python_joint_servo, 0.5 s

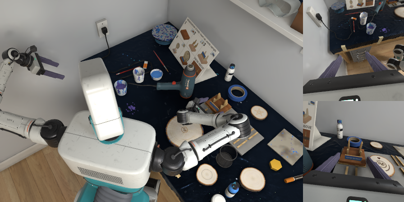R joints 97 51 -131 118 -163 92 129, 537 -396 48, 69 -59 -42, -65 -76 0, 109. L joints 91 91 -80 85 -58 76 126, 470 478 182, 45 -48 -75, -73 -68 0, 96. Torso joints 251. Base. Camera -317 -255 1197, 57 15 -81, 25 -97 0
right.servo_j([1.687, 0.882, -2.292, 2.064, -2.844, 1.614, 2.249])
right.gripper.move(0.109)
left.servo_j([1.588, 1.592, -1.393, 1.492, -1.018, 1.321, 2.205])
left.gripper.move(0.096)
torso.move(0.251)
base.move(0.000, 0.000, 0.000)

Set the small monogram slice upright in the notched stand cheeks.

right.servo_j([1.698, 0.881, -2.279, 2.114, -2.828, 1.661, 2.248])
right.gripper.move(0.122)
